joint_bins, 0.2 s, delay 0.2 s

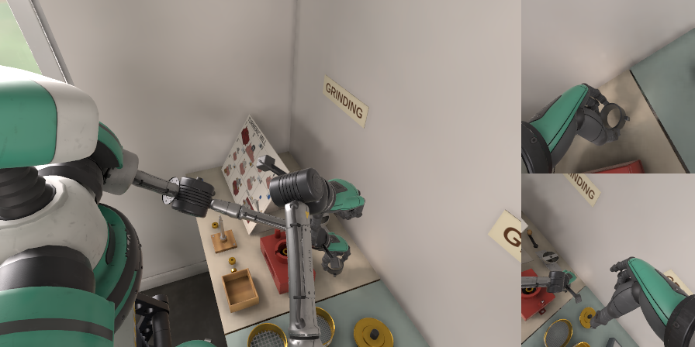R joints 66 33 -53 113 44 -85 43, 502 -33 418, 17 6 -98, 92 34 18, 72, tips 15 -12 123, 15 106 124, 6 43 74, -10 40 66, -21 39 60. L joints 46 3 -51 41 8 -47 50, 623 74 42, 1 -1 -100, -99 -12 -1, 31, tips 15 -15 124, 15 -79 125, 6 -44 67, -9 -40 60, -21 -39 54. Torso joints 408. Base. Camera 220 -404 906, 24 73 -64, 94 -33 -2

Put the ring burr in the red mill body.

128 128 128 128 128 128 128 190 128 128 128 128 128 128 128 128 128 128 128 128 128 128 128 128 128 128 129 128 128 128 45 128 128 128 128 128 128 128 127 127 127 127 127 128 127 127 128 128 128 128
